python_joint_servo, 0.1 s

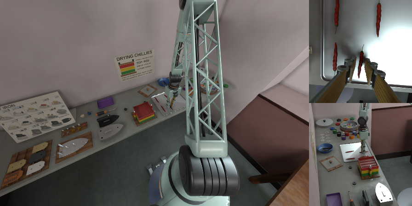R joints 28 49 124 -1 7 -23, 576 -287 30, 0 0 -100, -5 -100 0, 28. Torso joints 252. Base. Head -28 49. Camera 49 174 838, 58 -31 -75, -47 -88 0
arm.servo_j([0.482, 0.857, 2.171, -0.022, 0.117, -0.409])
arm.gripper.move(0.028)
torso.move(0.252)
base.move(0.000, 0.000, 0.000)
head.move(-0.485, 0.850)

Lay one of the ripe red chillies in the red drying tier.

arm.gripper.move(0.009)
head.move(-0.482, 0.848)
